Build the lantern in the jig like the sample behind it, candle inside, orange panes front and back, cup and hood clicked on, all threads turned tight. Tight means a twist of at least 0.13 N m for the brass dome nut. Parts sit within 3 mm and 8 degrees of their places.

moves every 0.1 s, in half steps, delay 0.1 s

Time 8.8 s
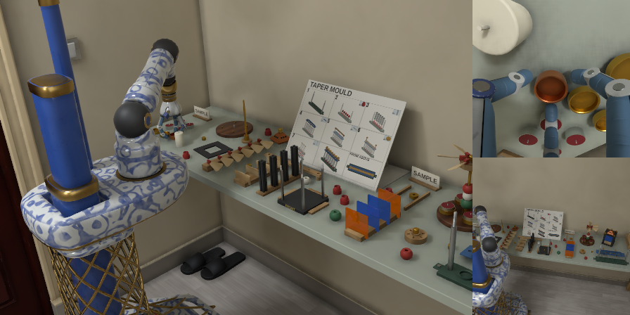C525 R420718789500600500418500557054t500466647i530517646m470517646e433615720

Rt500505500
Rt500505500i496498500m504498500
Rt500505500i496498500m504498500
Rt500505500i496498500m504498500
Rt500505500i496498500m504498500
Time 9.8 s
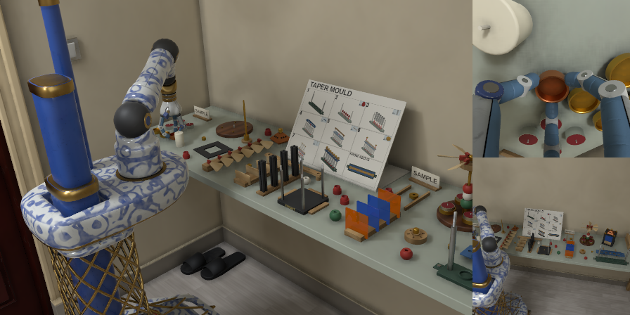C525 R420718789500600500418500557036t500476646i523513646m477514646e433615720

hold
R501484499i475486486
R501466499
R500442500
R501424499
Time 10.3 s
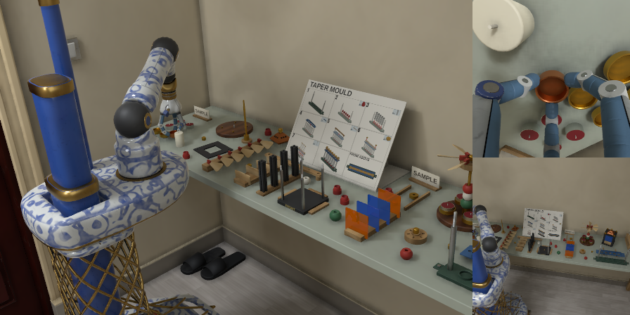C525 R420714788500600500418500557036t500476646i523513646m477514646e433611718

R508404491500502500500
R520394477500504500500
R535406458500506500500
R549426441499508501500
R564454422499512501500
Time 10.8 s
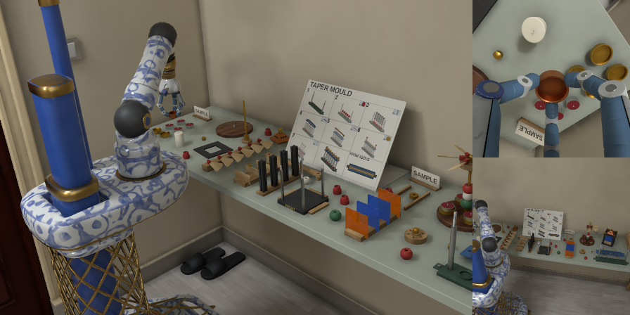C525 R425689782500600501420499560036t500476646i523513646m477514646e436594706

R578474407499514501500
R584488399500516500500
R585496397497516500500
R584498396497516500500
R585498397497514500500
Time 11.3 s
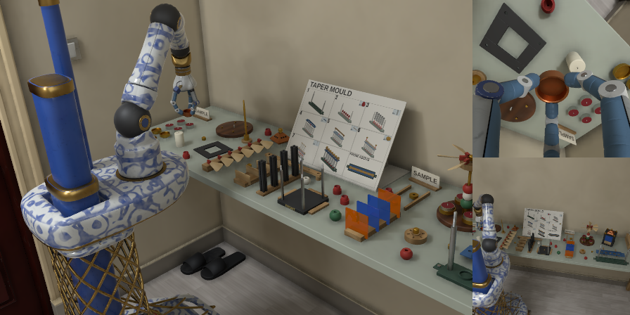C525 R445684757500600501429499570036t500476646i523513646m477514646e443578685

R585498395497516500500
R585500395497516500500
R585498397499516499500
R585498397499516499500
R585498397497516500500
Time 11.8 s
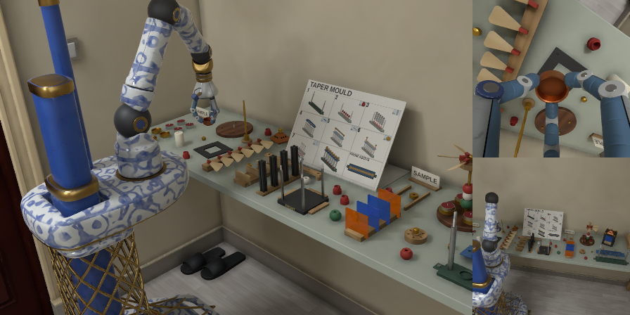C525 R467684729500600501439499579036t500476646i523513646m477514646e444571667

R584498396499516501500
R584498396499514501500
R585498397499514499500i474487486m524484486
R584498399499516499500
R584498399499516499500
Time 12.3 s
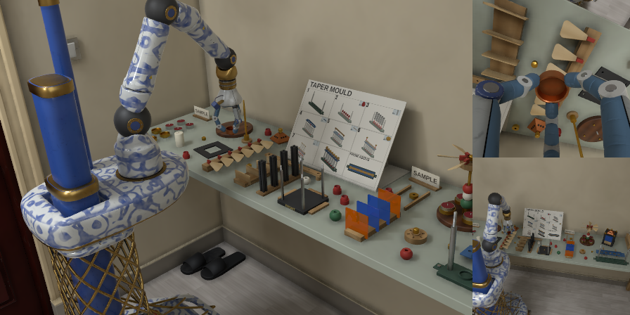C525 R488684701499600501451499587036t500476646i523514646m477514646e445569655

R584498396499516499500
R584498396499516499500
R584498396497516500500
R584498396497516500500
R584498399499516499500
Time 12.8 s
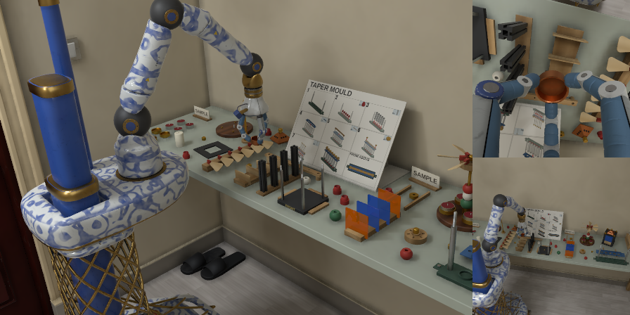C525 R509683673499600501465499593036t500476646i522514646m477514646e452571646

R583498397499514499500
R581498401499514499500e542526460
R578498404499514499500
R567498416499514499500
R555500432499510499500
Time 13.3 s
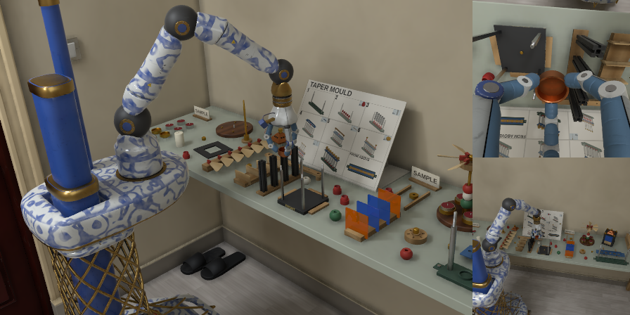C525 R530683646499600501477499597036t500476646i522514646m477514646e463578637

R538500453499508499500
R526500469
R514498485
hold
R500498500499500499500
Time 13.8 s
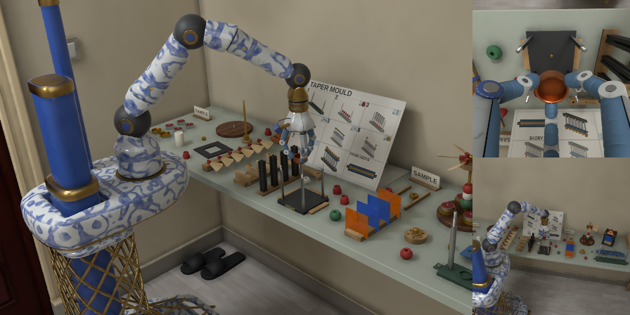C525 R538683636499600500482500598036t500476646i522514646m477514646e467581634

hold
R499500501
R501508504503500495500i476486486m525485486
R501516507505500490500
R501532504
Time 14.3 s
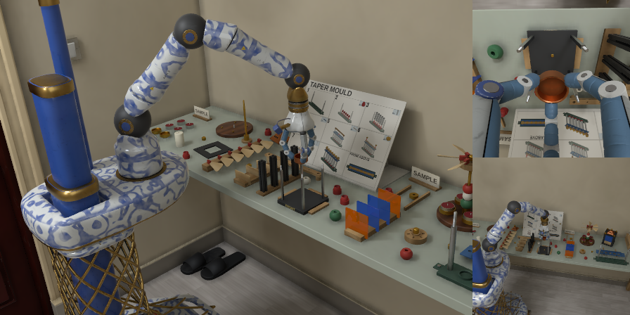C525 R538684637502600501482499598036t500476646i522514646m477514646e466581634

R501552501
R501572499
R500584500
R499582501
R500572500
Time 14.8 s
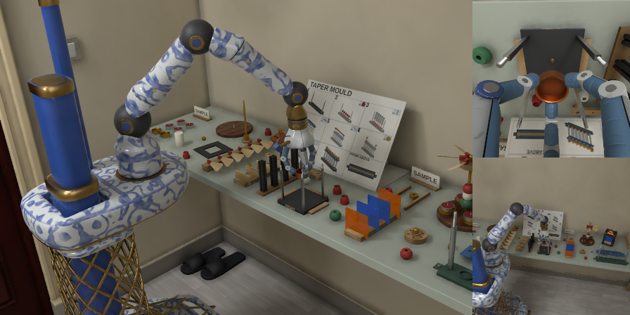C525 R538701637504600502482499598036t500476646i523513646m477514646e474588633

R499552499
R500534500
R500516500
hold
hold
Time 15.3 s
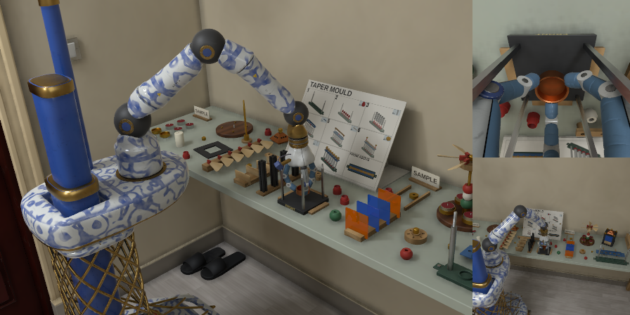C525 R538711637504600502482499598036t500476646i523513646m477514646e478592632

hold
R500508500500498500500
R500516500
R500518500
R500514500499500499500
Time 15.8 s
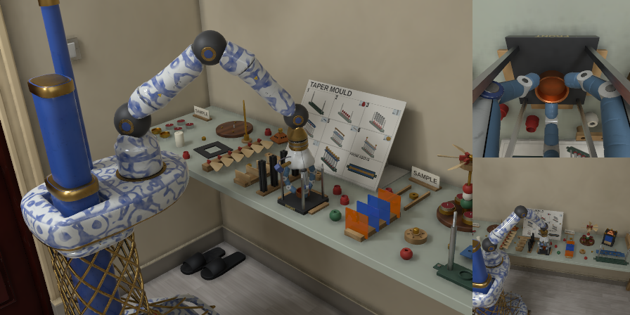C525 R538714637504600502481499598036t500476646i523513646m477514646e479594632

R500508500
hold
hold
hold
R501506501
hold
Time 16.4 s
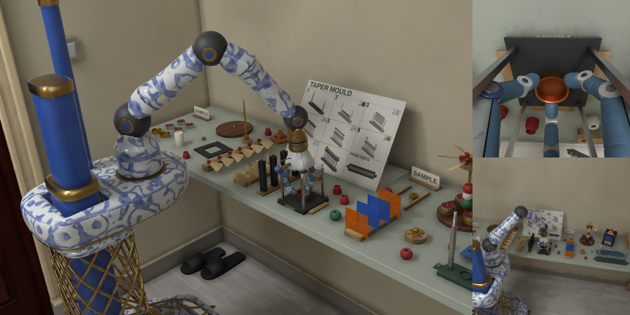C525 R538714637505600501481500598036t500476646i522513645m477514646e479594633

R499506501
hold
R497506500
R497506497
hold
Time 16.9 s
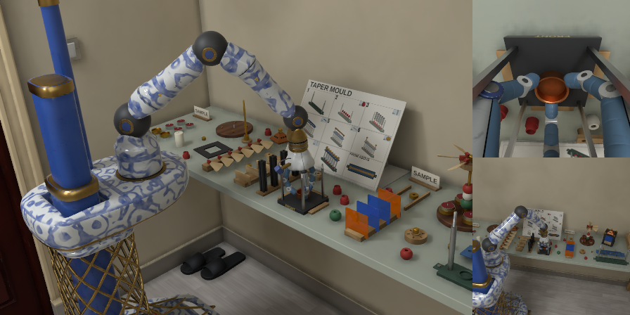C525 R538714637505600501481500598036t500476646i522513645m477514646e479594633

R500506497
R501506499
R500504500
hold
hold
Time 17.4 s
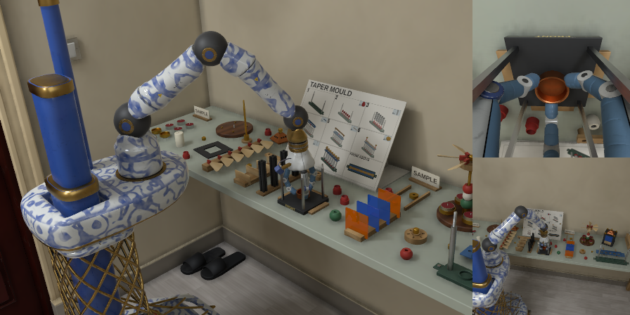C525 R538714637505600501481500598036t500476646i522513645m477514646e479594633

R500496500
R500488500t500520490i476486488
R500482500
R497482500
R500488500
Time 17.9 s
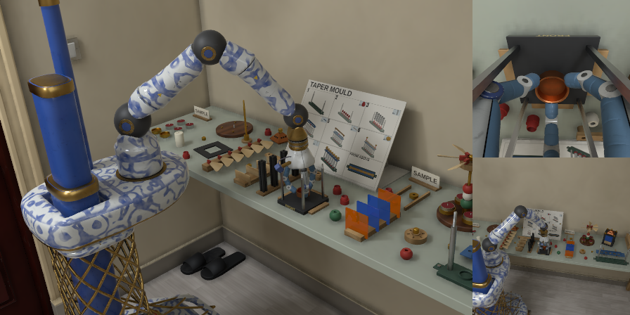C525 R538712637505600501481500598036t500476646i523514646m477514646e477592633

R500496500
hold
hold
R500508500
R500518500
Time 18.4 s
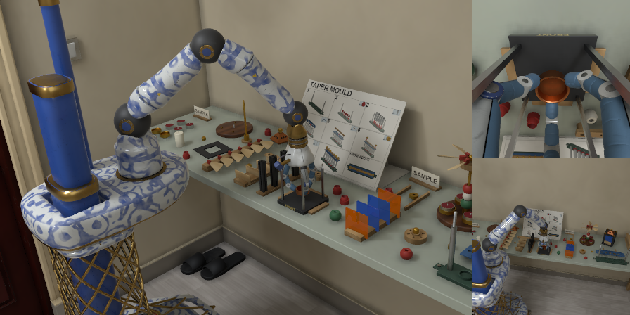C525 R538712637504600501481500598036t500476646i523514646m477514646e478592633

R501520499
R500514500
R499508499
hold
hold
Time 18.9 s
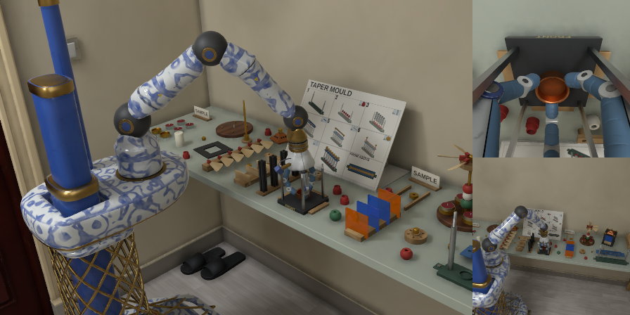C525 R538714637505600501481500598036t500476646i523514646m477514646e479594632

R500504500
R501506501
hold
R499506501
R496506501
hold
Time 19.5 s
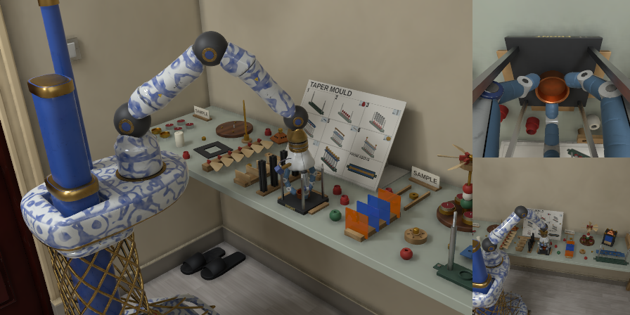C525 R538714637505600501481500598036t500476646i523514646m477514646e479594633

R499504499
R500500497t500519491i475487487
R503500497
hold
hold
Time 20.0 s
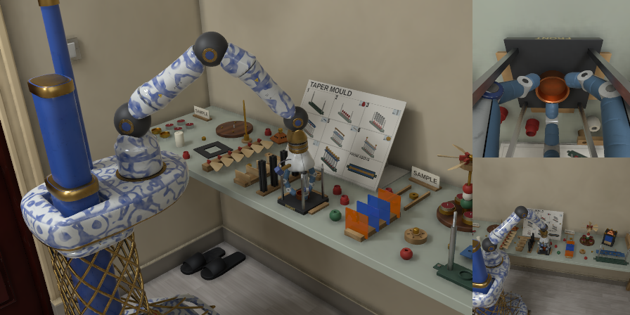C525 R538715637504600501481500598036t500476646i523514646m477514646e479594632

R499498501
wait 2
R500500500
hold
R500502500t500523488i470484482m529481481
R500508500t500531481i461479471m538476470
R500514500t500532480i460478469m539476468
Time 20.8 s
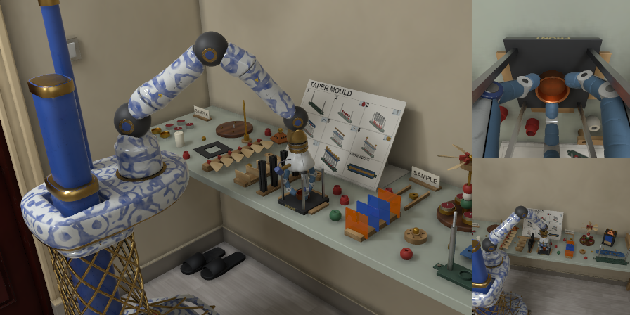C525 R538715637505600501481500598035t500476645i522514645m477514646e479594632

R500520500m540476468
R499524501t500532481i462477472
R499530501t500532481i462476471m540477469
R499534501
R499534501500500503500
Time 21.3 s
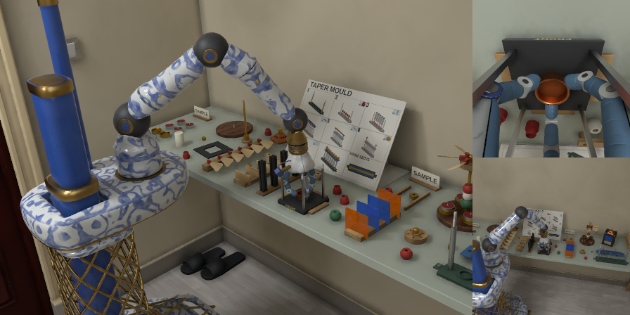C525 R538716637505600501481500598034t500477645i521514644m477514645e480595632

R499534501
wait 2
R499534501
hold
R500536500
hold
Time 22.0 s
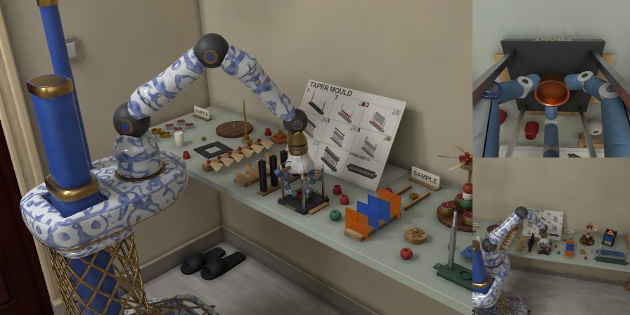C525 R538717637505600501481500598034t500477645i521514643m477513645e480596632

hold
hold
R499536501
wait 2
R500526500
R500516500
R500506500
R500498500
